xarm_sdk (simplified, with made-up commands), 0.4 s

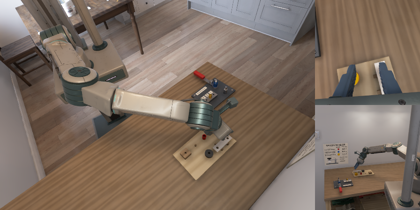R 647 441 83, -4 54 -84, 100 6 -1, 38. Camera 868 160 675, -60 15 -79, 42 89 -16
arm.set_servo_cartesian([646.8, 440.8, 83.4, -179.6, -32.8, 93.5])
arm.set_gripper_position(292)

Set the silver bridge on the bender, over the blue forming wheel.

arm.set_servo_cartesian([681.1, 418.0, 67.8, -179.9, -33.0, 102.3])
